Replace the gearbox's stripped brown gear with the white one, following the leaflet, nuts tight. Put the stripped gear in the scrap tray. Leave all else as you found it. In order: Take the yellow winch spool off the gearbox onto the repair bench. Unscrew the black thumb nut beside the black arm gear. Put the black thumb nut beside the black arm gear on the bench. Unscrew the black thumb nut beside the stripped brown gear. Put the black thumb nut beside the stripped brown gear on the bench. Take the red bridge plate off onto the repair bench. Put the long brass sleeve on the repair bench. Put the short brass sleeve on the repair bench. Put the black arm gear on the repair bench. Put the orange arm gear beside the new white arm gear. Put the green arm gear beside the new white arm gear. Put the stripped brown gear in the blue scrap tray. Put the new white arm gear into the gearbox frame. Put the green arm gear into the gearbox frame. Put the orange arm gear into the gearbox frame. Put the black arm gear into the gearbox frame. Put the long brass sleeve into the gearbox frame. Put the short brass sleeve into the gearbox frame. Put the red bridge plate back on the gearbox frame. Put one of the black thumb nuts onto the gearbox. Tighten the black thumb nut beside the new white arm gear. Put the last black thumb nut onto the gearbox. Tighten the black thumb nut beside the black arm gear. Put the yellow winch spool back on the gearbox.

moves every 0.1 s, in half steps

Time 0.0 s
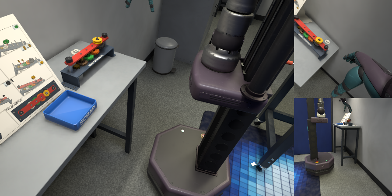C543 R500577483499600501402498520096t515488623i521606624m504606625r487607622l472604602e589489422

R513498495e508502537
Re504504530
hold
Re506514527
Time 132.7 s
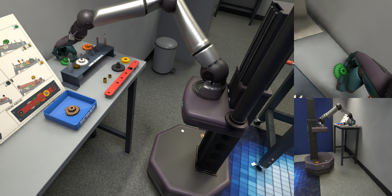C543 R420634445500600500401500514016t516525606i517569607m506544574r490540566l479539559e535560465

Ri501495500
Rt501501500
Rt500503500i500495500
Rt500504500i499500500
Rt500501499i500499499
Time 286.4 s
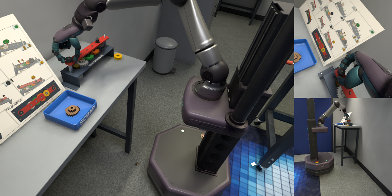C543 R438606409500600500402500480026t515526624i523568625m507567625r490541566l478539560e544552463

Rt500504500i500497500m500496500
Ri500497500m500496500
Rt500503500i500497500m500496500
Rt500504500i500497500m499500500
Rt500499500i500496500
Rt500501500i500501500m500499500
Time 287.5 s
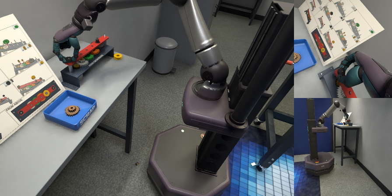C543 R438606409500600500402500483018t515530624i523563625m506563625r490540562l479539557e544552463

R504500499500584500500t501513496
R504500501500618500500m499493497r500500497l500500498e468462388
R504498501500636502500t504515496m499491497r499500497l500500498
R503498504500642502500t506516495i499494498m499490496l500500498e422510383
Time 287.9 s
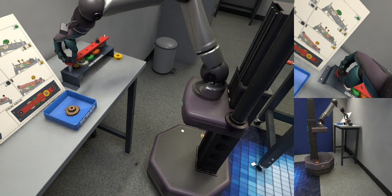C543 R438606408501600500411501545016t510532623i524562625m506562625r490540559l479539554e543544447

R505498505503638504500t508516495r500501498l500501498
R504498499503602504500t509516495i499493498m500492497r500501498
R504498497502558502500t511516495m500496499l500501499
hold
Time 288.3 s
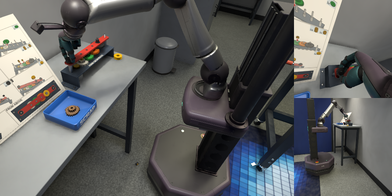C543 R438606409500600500447500585012t508533623i524562625m506558623r490541557l479540552e535546434

R500498498500508500500t513516496i498492498m500498500r500501499l500501499
hold
Rt515515495i498491497m500498499l500501499
Rr499502499
Rt509509498i499495498m500499499r500501500
Rt501501500i500499500m500500501r500499500
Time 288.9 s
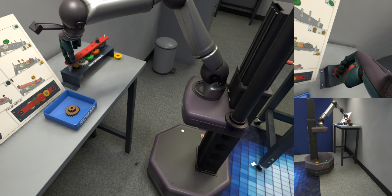C543 R438606409500600501449499586012t508533623i524562625m506558624r490543556l478542551e534546432

Rt500498500i500502500m500502500
Rt501496500i500504500m500504500r500499500
Rt503491500i500510500m500511500r500499502l500499502
Rt507487501i500511501m500516501r500501504l501497503
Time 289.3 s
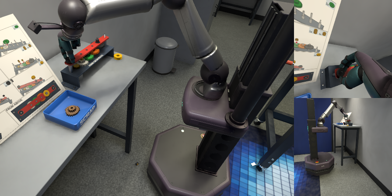C543 R438606409500600501449499586022t508528623i524567625m506563624r490541556l478541551e533546432

Rt507489501i500507500r500499505l501498505
Rt505495501i500503500m500506501l500499503
Rr500498504l500500502
Rt501501500l500501503
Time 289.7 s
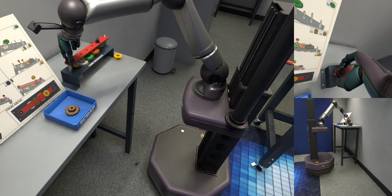C543 R438606408500600501448499586041t514518624i524574625m506575625r490540562l478539555e533546432

Rr500500502
Rr500500502l500500503
R504488501
R504462501r500500502
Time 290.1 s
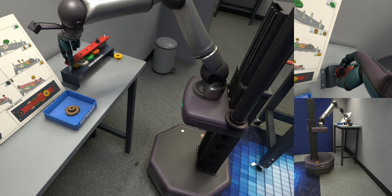C543 R438605409500600501448500586040t515519624i524574625m506575625r490540565l478539559e534546432

R511444504l501500501e485512497
R522440508
R538454515498506500500
R556470523498520500500
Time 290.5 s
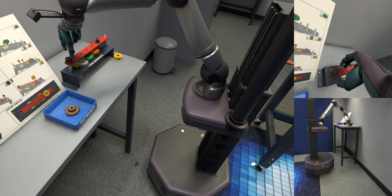C543 R440597409500600500449500586040t515519624i524574625m506575625r490540566l479539560e537544433

R576486529500534500500
R596496537500542500500
R609504542500546500500
R618504547500548500500e548476512
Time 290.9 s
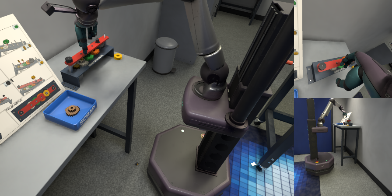C543 R454595415499600500468500595040t515519624i524574625m506575625r490540566l479539560e546538433

R622506548500548500500e550476512
R622506548500548498500
R622506548500548498500
R622506548500548498500
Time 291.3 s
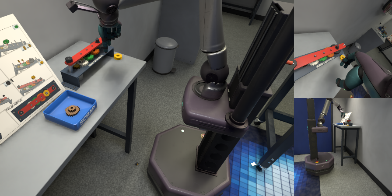C543 R473596422500600500495500600040t515519624i524574625m506575625r490540566l479539560e560532433

R616506545500544500500
R605506541500540500500
R580506532500530498500
R549504520500518498500
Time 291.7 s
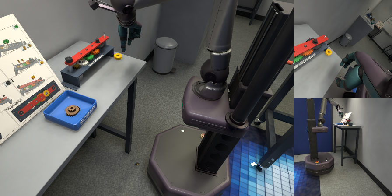C543 R490597429499600501518500598040t515519624i524574625m506575625r490540566l479539560e574527428

R524502509
hold
hold
hold
E501500
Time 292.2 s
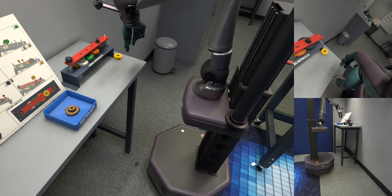C543 R493597430500600501522499598040t515519624i524574625m506575625r490540566l479539560e576527427

E512502
E535506
E566511
E597517
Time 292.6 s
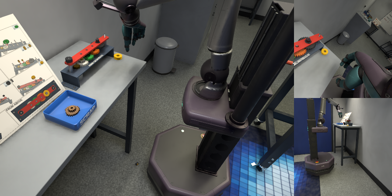C543 R493597430500600501522499598040t515519624i524574625m506575625r490540566l479539560e576527427

E624522
E643525
E654526
E656527
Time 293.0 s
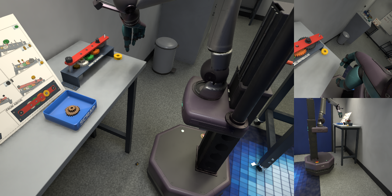C543 R493597430500600501522499598040t515519624i524574625m506575625r490540566l479539560e576527427

E648525
E631523
E606518
E574513
